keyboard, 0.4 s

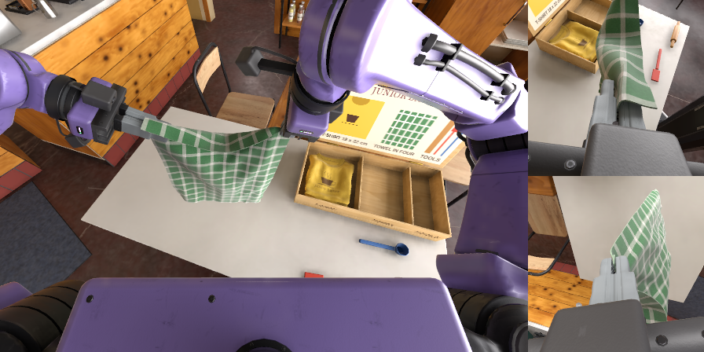R 47 286 264, -14 93 35, -14 33 -93, 3. L -192 295 266, 85 53 0, 0 0 -100, 6. Base. Head 0 60. Camera 779, 0 87 50, 100 0 0

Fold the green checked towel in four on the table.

R> z2 L> x6
